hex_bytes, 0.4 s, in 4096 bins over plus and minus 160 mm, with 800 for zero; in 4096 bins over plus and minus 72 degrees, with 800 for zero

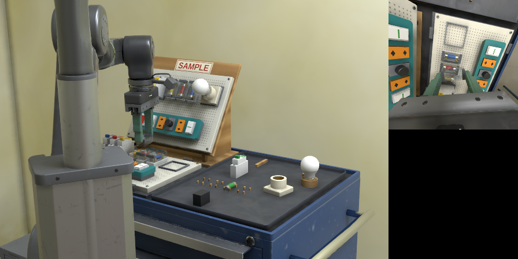R -143 445 1595, 0 100 0, -35 0 -94, 53. Base. Camera 547, -1 26 96, 100 2 0

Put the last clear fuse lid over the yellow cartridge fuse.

65F7128D97FE7F79859B3800800800
